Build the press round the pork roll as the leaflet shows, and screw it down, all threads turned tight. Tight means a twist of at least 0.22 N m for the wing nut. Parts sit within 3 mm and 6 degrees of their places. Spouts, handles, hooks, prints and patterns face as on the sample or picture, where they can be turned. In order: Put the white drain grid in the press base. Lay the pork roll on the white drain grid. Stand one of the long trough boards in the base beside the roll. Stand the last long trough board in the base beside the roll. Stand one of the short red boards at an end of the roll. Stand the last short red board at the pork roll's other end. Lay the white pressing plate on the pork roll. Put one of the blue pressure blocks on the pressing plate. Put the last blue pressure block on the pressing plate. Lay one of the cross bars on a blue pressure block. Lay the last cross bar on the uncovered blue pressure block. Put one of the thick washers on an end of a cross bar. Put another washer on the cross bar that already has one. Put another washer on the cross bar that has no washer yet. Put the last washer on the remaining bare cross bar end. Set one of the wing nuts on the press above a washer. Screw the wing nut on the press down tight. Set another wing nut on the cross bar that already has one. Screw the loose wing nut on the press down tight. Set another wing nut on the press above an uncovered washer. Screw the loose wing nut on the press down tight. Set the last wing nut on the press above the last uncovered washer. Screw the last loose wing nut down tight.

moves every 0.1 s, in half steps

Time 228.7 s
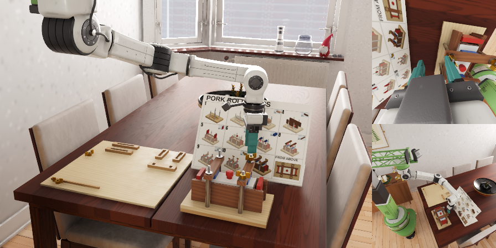C519 R559632567500600500499500400052e479561584

R527500475
R511500468
R498500466e505496497
R481500469
R463498477
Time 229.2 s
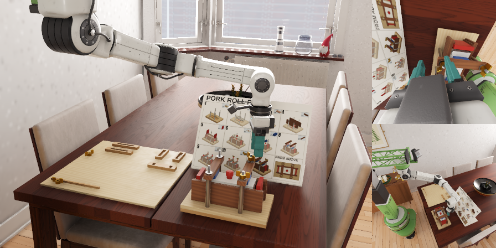C519 R561632560500600500499500400052e482561582

R452500491
R448500500
R454500512
R469500524
R488500532
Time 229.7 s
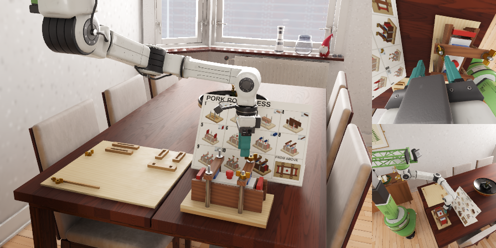C519 R551632561501600500499500400053e473563588

R502500534
R519500531
R537500522
R548498507e544488481
R551498498e547486478
